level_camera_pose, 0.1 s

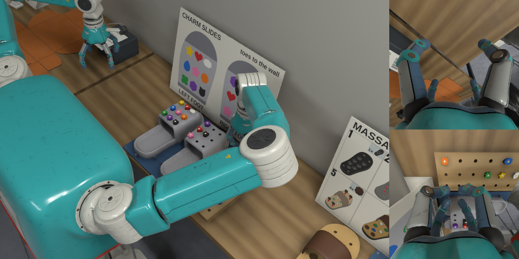R 130 965 851, -1 100 0, -100 -1 6, 26, tips 0 -20 123, 20 0 123, 0 20 123, -20 0 123. L -311 918 1189, 0 100 0, 67 0 -75, 109, tips 0 61 123, 61 0 123, 0 -61 123, -61 0 123. Base. Camera 1075, -1 73 69, 100 1 0
R533741463499600500400499506026t500500500i500500500m500500500r500500500 L422730547500600500567500425109t500500500i500500500m500500500r500500500 B500500500

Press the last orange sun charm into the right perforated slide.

R542747459500600499400500506027m500499500 L422730547499600500567500425108
